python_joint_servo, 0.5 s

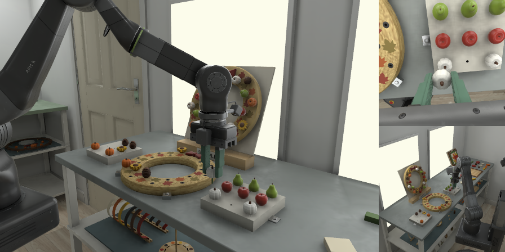R joints 53 45 73 0 62 -39, 349 -495 103, 0 -1 -100, -24 -97 1, 29. Torso joints 443. Base. Camera -280 -783 384, 85 48 -23, 49 -87 0
arm.servo_j([0.926, 0.793, 1.266, -0.005, 1.075, -0.677])
arm.gripper.move(0.029)
torso.move(0.443)
base.move(0.000, 0.000, 0.000)

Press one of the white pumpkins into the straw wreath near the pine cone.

arm.servo_j([0.731, 0.645, 1.550, -0.003, 0.943, -0.483])
arm.gripper.move(0.019)
